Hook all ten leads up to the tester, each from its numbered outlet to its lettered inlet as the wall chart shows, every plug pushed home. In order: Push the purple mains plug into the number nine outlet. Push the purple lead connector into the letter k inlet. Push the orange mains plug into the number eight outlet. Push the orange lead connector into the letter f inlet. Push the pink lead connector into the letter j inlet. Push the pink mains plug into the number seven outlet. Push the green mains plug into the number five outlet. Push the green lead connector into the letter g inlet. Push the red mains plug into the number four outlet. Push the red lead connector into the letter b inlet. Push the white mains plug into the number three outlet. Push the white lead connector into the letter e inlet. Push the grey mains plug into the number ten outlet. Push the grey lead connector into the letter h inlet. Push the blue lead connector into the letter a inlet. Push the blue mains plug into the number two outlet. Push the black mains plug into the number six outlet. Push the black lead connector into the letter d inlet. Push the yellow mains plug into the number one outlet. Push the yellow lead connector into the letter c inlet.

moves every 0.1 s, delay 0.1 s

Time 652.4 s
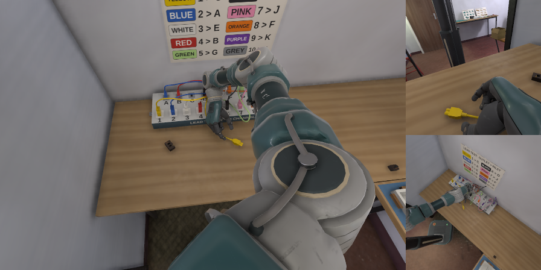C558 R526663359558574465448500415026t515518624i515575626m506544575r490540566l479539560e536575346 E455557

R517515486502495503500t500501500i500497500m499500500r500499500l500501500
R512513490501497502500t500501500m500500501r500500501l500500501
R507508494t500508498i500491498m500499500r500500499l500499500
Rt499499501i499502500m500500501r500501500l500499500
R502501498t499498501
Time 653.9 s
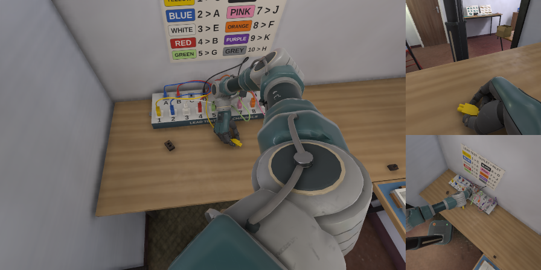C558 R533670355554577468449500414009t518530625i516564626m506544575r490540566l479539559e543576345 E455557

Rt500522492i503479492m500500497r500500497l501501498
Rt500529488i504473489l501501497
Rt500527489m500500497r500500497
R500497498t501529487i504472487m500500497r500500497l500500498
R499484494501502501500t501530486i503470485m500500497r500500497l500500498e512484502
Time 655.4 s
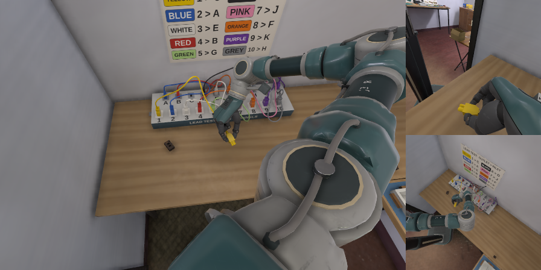C558 R522637341520590461410501456006t517533624i516562625m506545563r490542556l478542551e585552328 E455557

R480471518509527503500t501515495i502484494e518498478
R480472515510526501500t501514496i502486495e518500479
R480471512510526500500t501516495i503484495e516499480
R480471508511526499500t501514495i503486495e514497482
R480471507511526499500i502486495e510497485
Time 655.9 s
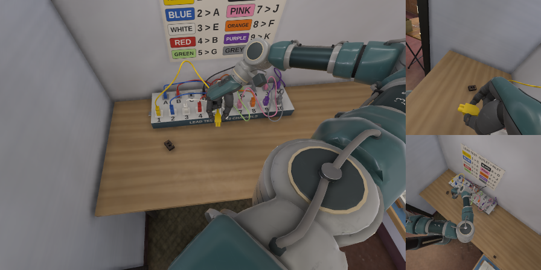C558 R511621350500596473400501502007t517532624i516562625m506546562r490543556l478542551e595550316 E455557

R480473510511526498500m500499501
R480475516512525496500
R480478524513524494500
R479481532513524493500t501516495i502484495
R479484539514524491500
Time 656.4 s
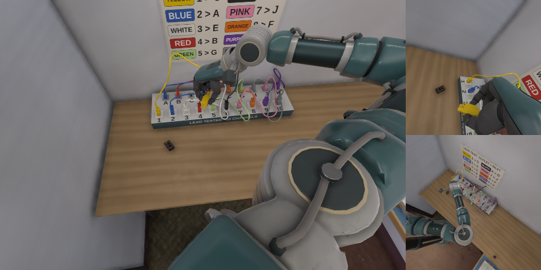C558 R500609359499600496411501545007t517532624i515562625m506545563r490543556l478542551e596549315 E455557

R479486543514523490500t501520493i503481493
R479486546513523488500t502523492i504478491
R481487542511521489500t503526490i505475489
R488491525507514493500t503528488i505472487
R497497508t503531486i506469485
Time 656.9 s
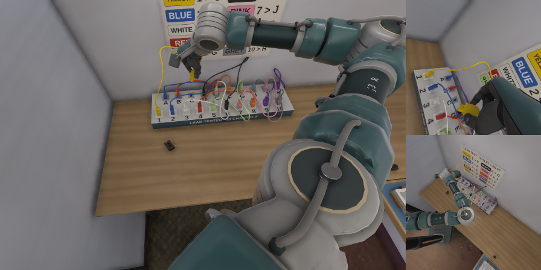C558 R490601381518597515435500576006t517532624i515562625m506545563r490543556l478542551e578551333 E455557

Rt503528489i505473488
R503500498501500499500t502519493i503480492m500501499
Rt501513496i501486495
Ri501486495
hold
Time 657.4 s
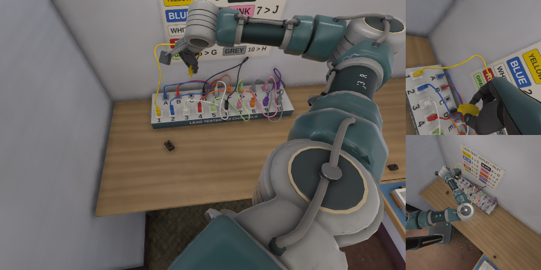C558 R490600384521596517439499579007t517532624i516562625m506545562r490543556l478542551e575551335 E455557

R500499498t502514496m500500501
hold
hold
hold
hold
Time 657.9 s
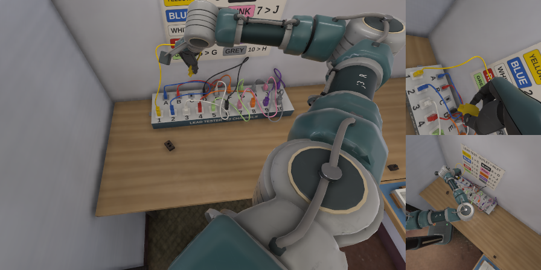C558 R490600384522596517439499579007t517531624i515562625m506545562r490543556l478542551e575551335 E455557

R497495494504507492500
R494491490508514485500
R490492490509517481500t501517495i502484495e455499526
R491499495508517480500t501520493i503481493
R492511503508516480500t502523491i504478491
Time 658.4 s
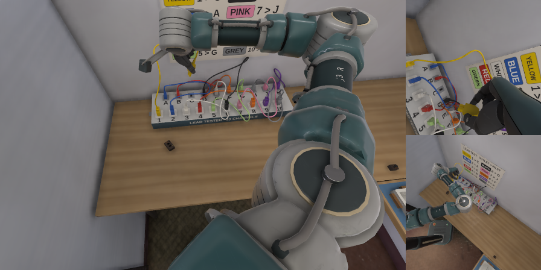C558 R488598381543588520455502589007t517532624i515562625m506545562r490543556l478542551e564552342 E455557

R492524510506515482500t503525490i505475489
R492536518505513484500t502524491i504476490
R492543523503511486500t502520493i504479492
R493547527502509489500t500523491i504478491e458517505
R494548529502507492500t501526489i505474489
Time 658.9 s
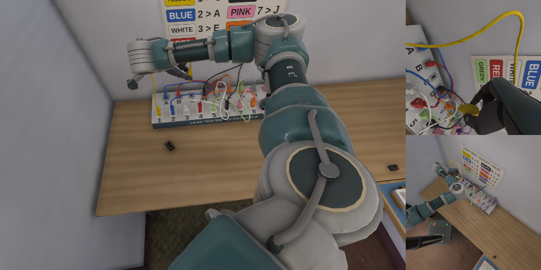C558 R485613389571569514478503598006t517532624i515562625m506545562r490543556l478542551e539557349 E455557

R495546530502504495500t502530487i506471487
R495544529501502497500t503532485i506469485
R496539528501501498500
R496536526
R497532520i506468485
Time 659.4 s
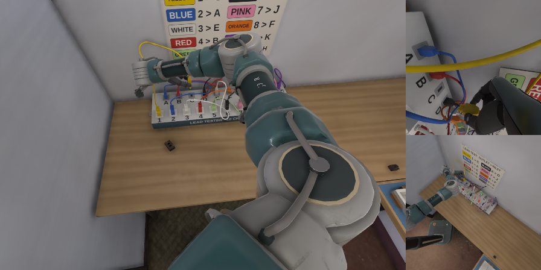C558 R483636404578562510485503599006t516533624i516562625m506545562r490543556l478542551e522568348 E455557

R498529514
R499526509
R499523506
R500514503t502525490i505474489
R500505500t501517495i503482494m500500499r500501499
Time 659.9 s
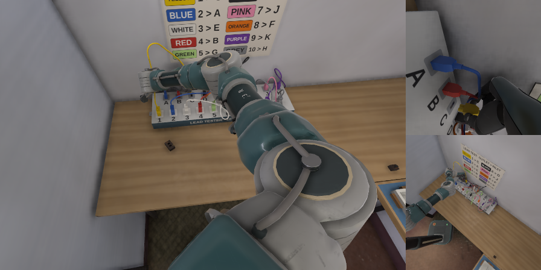C558 R482649411577563510485503599006t516533624i515562625m506545563r490543556l478542551e512577344 E455557

Rt500515495i503484495
R500499498
Rm500500501
hold
hold
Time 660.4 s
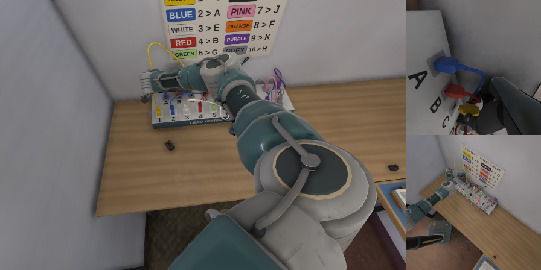C558 R482650411577563511484502599006t516533624i516563625m506545562r490544555l478542551e512578344 E455557

R501501498501501500500
R502504498503501501500
R503506497504501501500e497503499
R503506498504501501500
R502504498503501501500
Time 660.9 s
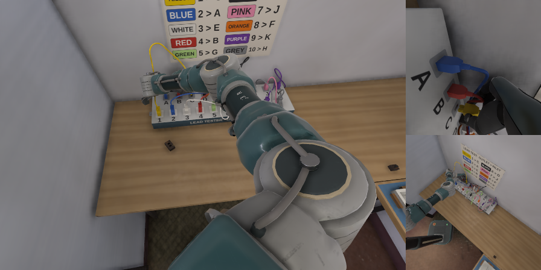C558 R483652411577563512486498599006t515533624i516563625m506545563r490544555l478542551e512578344 E455557

R501503498
R501503498
R500504499
R501506499
R501508498
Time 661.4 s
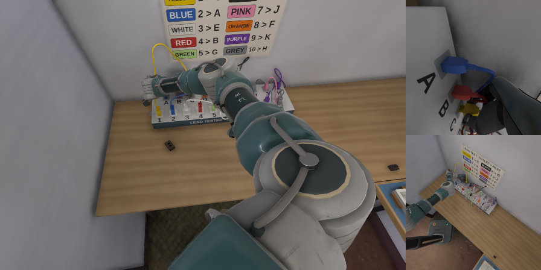C558 R483654411576564513486496599006t515533624i516563625m506545563r490544555l478542551e511579343 E455557

R500507498t502517495i503482494r500500501
Rt503520493i503478492
Rt503523491i504475490
R501503497t504527489i505472488
Rt504530487i505470486
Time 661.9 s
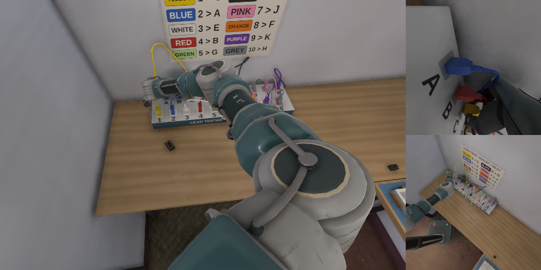C558 R483656412576564513486496599006t514533624i517563626m506545563r490544556l478542551e510581343 E455557

Rt505532486i505466484
Rt506535483i508464481
R501503497t507538481i508461479
R502505496t507538480
R502507496t507538480
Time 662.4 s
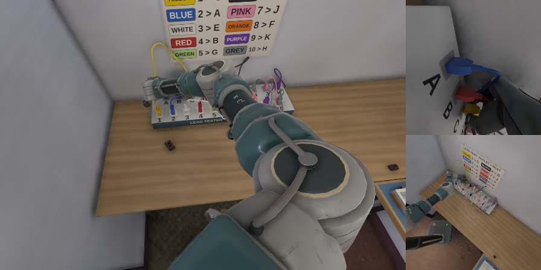C558 R483656412576564513486496599005t513534624i515563625m506545563r490544556l478542551e510581343 E455557

R502508495t507538480i509460478
R502508494
R503507493
R503507492
R503507491
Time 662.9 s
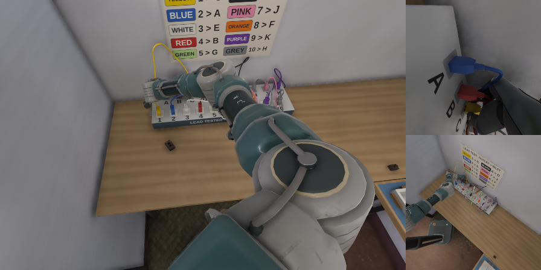C558 R483657411576564514486495599003t512538623i515566626m506546563r490544556l478542551e510581343 E455557

hold
hold
hold
R502505494
R501501496499500500500t507528485i508459481m500499501r500499500l500500501
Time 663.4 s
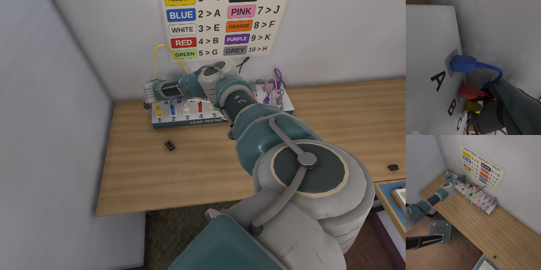C558 R483657410576564514486495599002t512540622i514568626m506546563r490544556l478542551e511581343 E455557

R500496498t504511495i504474492m500501503r500498504l501498503
R500496498t502493501i501493498m500497507r500497507l501497505
R500496498500501501500t501489502i500499500m500499506r500499505l500498504
R501494498499501505500t500490502i500501500l500499503
R502491499497500510500t500491501m500500502r500500502
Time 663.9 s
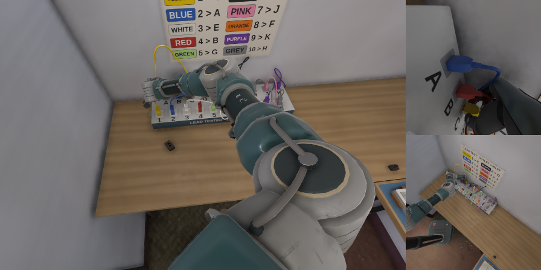C558 R483656410575565514486495599009t515530624i515567626m507543569r490541562l478539556e512580343 E455557

R502489501496499513500t500497500m500500502l501500502
R502489501496500514500t500501500m500500502r500500502
R502490500496500514500t500502500m500500502r500500502l501500502
R502490500496500513500m500500502l500500502e521488504
R501493500m500500502l500500502
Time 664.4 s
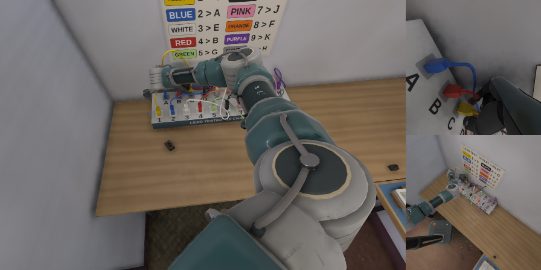C558 R484652411558581508487499599014t515526625i515568626m507543572r490541565l479539558e524575346 E455557

R500496499499500503500m500500502r500499501
hold
hold
R502500498t500504500i500496500
R503500497t500506500i501494500
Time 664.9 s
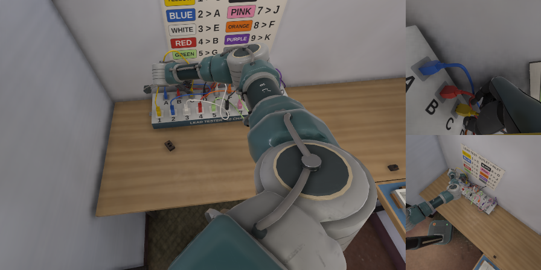C558 R483651411554584507487500599014t515527625i515567626m507543574r490540566l479539560e527573347 E455557

Ri501494500
Rt500505500i501494500
R501502498t500505500i501494500
R501504497t500505500i500499500
R501506497t500502499i500496499
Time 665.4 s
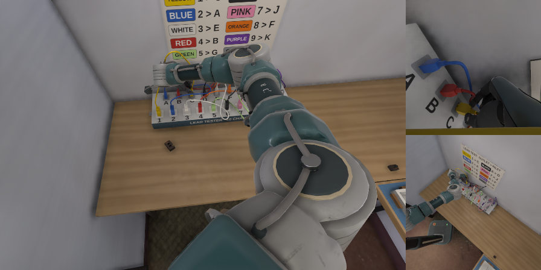C558 R484651411554584507487500599003t515534625i516561626m507543574r490540566l479539560e528573347 E455557

R502509496t502518494i503480493m500500499r500500499l500500499
R502510496t505532485i507465484m500500497r500500497l501500497
R502512495t506541478i509457475
R502514495t507540478m500500497r500500497l501501497
R502516494m500500497r500500497l501501497
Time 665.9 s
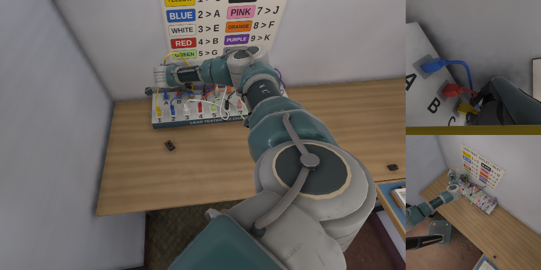C558 R484653411554584508487499599001t513537624i515561626m507543571r490540563l479539557e527574347 E455557

R503518494m500500497
R504517493m500500497r500500497l500500498
R505516491t508535480i510454474m500500497r500500497l500500498
R505515491
R505515490m500500497r500501498l500501498
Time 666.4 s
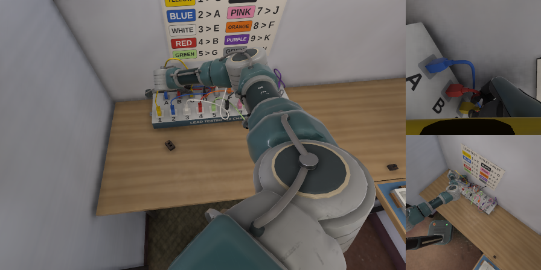C558 R484654411554584509487497599000t511543622i514567627m507544567r490540559l479540554e527575348 E455557

R505515489
hold
R505514491t509529483m500501498r500501499l500501499
hold
hold
R504509495498500500500t508524486i510452478
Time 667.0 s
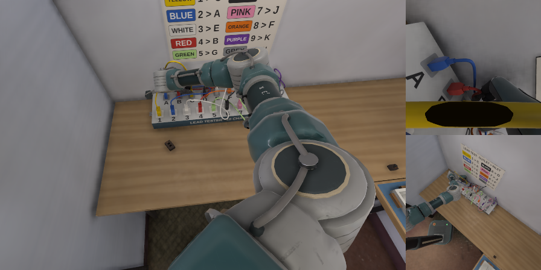C558 R484654410554584510486497599000t512546621i514570627m507544563r490541557l478541552e528575347 E455557

R502503498499500500500t505506496i505470490m499499505r499500503l500499501
R501500501499501500500t504484503i502494498m499501507r500499504l501498506
R500498502t503478503i501504499m499499509r500499508l500498504
R499497499t502479502i500508499m500500506l500499504
R499497498i500509500m500499504l500499503
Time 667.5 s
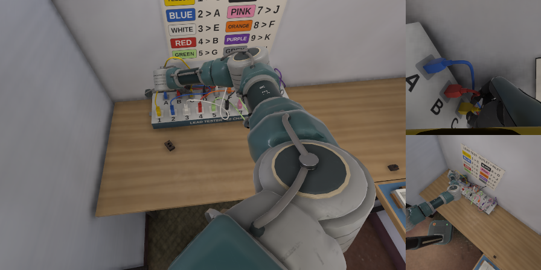C558 R484654410554584510487497599007t515533623i515566625m506544569r490540561l479540556e528575346 E455557

Rt500495500m500500502r500500502l500500504
Rt500501500i500504500l500500504
Rt500502500m500500501l500500504
Ri499501500
hold
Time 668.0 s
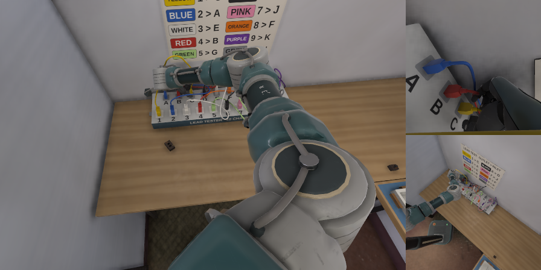C558 R483653410554584509487497599023t515521624i515575625m506543574r490540566l479539561e527575346 E455557

Rl501500501
R499497498i500499501
R493485497l501500500
R488473493
R487467484497500500500i500498500l500500499e502484504
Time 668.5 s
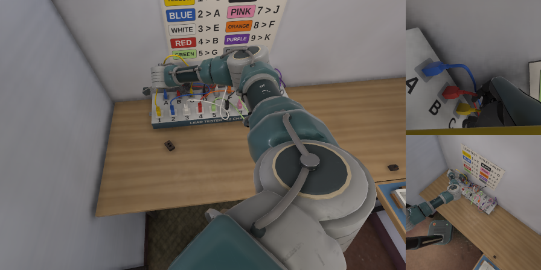C558 R482650410554584509487497599022t515521624i515574626m506543574r490540566l479539562e527574346 E455557

R492468473494500499500l500500498
R498469461492500499500
R502472451491500498500l500500498
R504476443489500498500
R503482444490500498500
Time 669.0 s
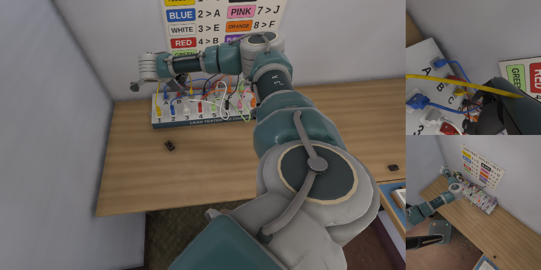C558 R480634392555583500487509599022t515521624i515573626m506543574r490540566l479539560e533566348 E455557

R501490464493500499500
R500495486
hold
hold
R500504491496500501500l499500499
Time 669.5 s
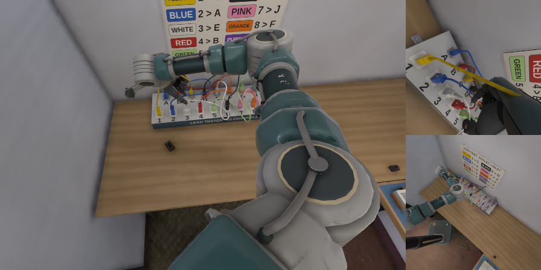C558 R481632379557582492487519597022t515521624i515573626m506543574r490540566l479539560e537565347 E455557

R500514487490500500500e496503500
R500520484486500500500e494505500
R500523485485500499500
R501523484483500498500
R502520482482500498500l501500501
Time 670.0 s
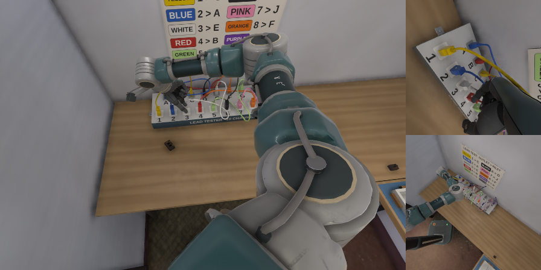C558 R481640373559577475487539591022t515521624i515573626m506543574r490540566l478539559e535567348 E455557

R502517478483500499500
R502514476486500499500
R503510474490500499500
R503507473492500499500
R504506472494500499500
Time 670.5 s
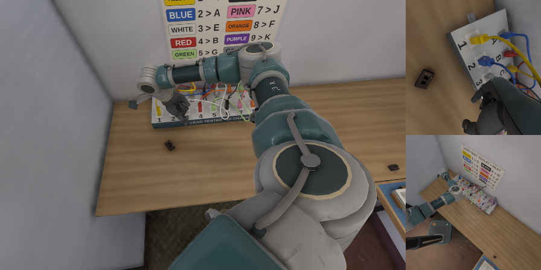C558 R483647361561567457489561578022t515521624i515573626m506543574r490540566l479539560e533571347 E455557

R503505474495500499500
R502503483
hold
hold
hold
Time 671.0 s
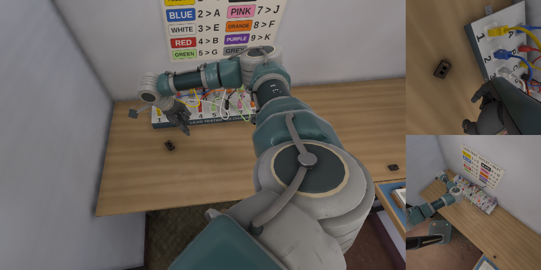C558 R484649353562563453489566575022t515521624i515573626m506543574r490540566l479539560e534573347 E455557

hold
hold
hold
hold
R497499481t500497500i500503499
R495499464501501500500t500495500i500505499
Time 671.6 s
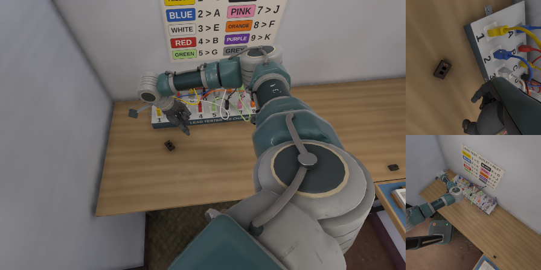C558 R484649353562563453490566575022t515521624i515573626m506543574r490540566l479539560e534573347 E455557

R493500462503505500500t500495500i500504500e497503499
R492501473506510500500e494502500
R490503488510515499500
R489504498514519499500
R488504505516522499500
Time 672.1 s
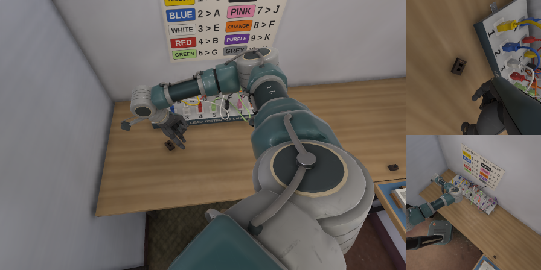C558 R480650340556567452499559581029t515516624i515578626m506543574r490540566l479539560e532575346 E455557

R488503506517523500500
R488503507517523499500
R488504507517523499500
R488505507517524499500
R488504506517524499500e481501499
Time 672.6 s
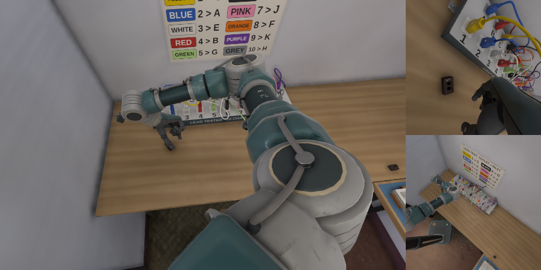C558 R473653343537581455535533588029t515516624i515578626m506543574r490540566l479539560e525579345 E455557

R488504506517523499500e478493501
R487504506518523499500e475490501
R487505505518523499500e475496498
R488504505516522500500e477498497
R493502503510514500500e485498498
